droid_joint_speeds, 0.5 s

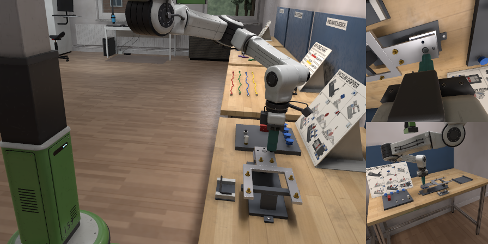R joints -62 82 112 109 -75 -73 132, 707 47 96, 0 0 -100, 5 100 0, 0. Torso joints 540. Base. Camera 583 -906 528, -16 92 -36, 98 18 2

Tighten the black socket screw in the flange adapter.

[0.02, 0.08, 0.03, 0.01, -0.06, 0.06, 0.59, 1.00, 0.000, 0.000, 0.000, 0.000]
